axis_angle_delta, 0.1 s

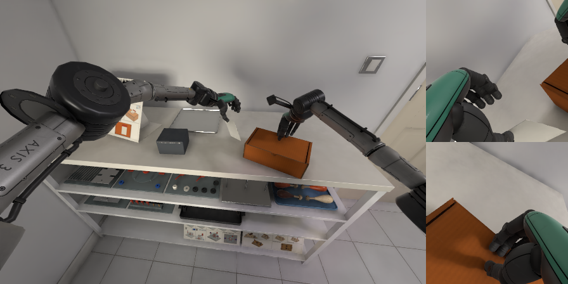R 693 -185 996, 0 11 -99, 98 -21 -2, 14, tips 15 32 124, 21 61 125, 4 61 125, -13 62 122, -28 64 109. L 744 25 1054, 31 -28 -91, -69 59 -42, 50, tips 15 -15 124, 21 -79 125, 4 -79 126, -12 -79 122, -27 -82 110. Base. Head 9 33. Camera 116 14 1371, 79 12 -60, 15 -99 -1

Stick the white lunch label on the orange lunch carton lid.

right position: 0.1 -0.1 -0.6; rotation: 0.38 0.92 0.13 0.4; gripper: 2.1; thumb: 0.0 0.0 0.0; index: 0.0 0.0 0.0; middle: 0.0 1.4 0.5; ring: 0.0 0.0 0.0; little: 0.0 0.0 0.0
left position: 0.2 0.0 -0.2; rotation: 0.17 0.99 -0.03 0.1; gripper: 5.0; thumb: 0.1 0.0 0.0; index: 0.0 0.0 0.0; middle: 0.0 0.0 0.0; ring: 0.0 0.0 0.0; little: 0.0 0.0 0.0
base: 0.0 0.0 0.0
